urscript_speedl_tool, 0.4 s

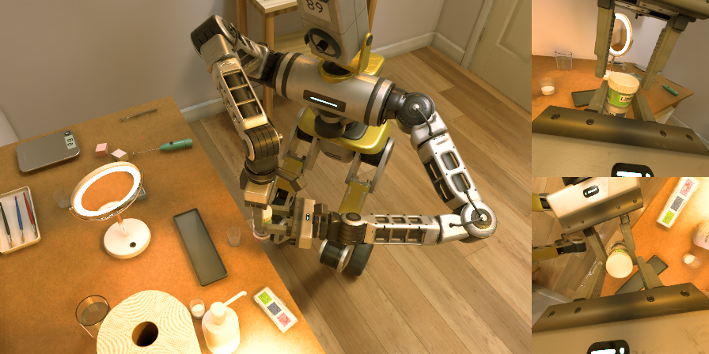R -9 806 619, 0 100 -1, -23 -1 -97, 56. L -11 838 620, -99 0 15, 15 0 99, 40. Base. Camera 1706, 0 75 67, 100 0 0

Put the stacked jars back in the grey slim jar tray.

speedl(in_tool([-0.001, -0.001, -0.002, -0.01, 0.01, -0.29]), a=5) # right
rq_move(126) # right
speedl(in_tool([0.001, -0.001, 0.000, 0.00, 0.00, 0.00]), a=5) # left
rq_move(186) # left
set_base([0.000, 0.000, 0.000])
